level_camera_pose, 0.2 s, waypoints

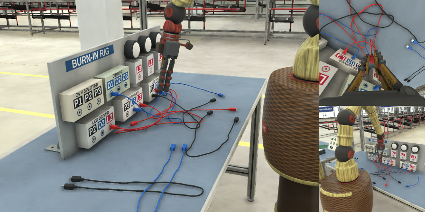R -3 399 1308, -20 98 -7, 33 0 -94, 14. Camera 558, -1 35 94, 100 4 0
R499600577480598493533500406014

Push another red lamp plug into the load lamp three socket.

R499597589480598500501500400000
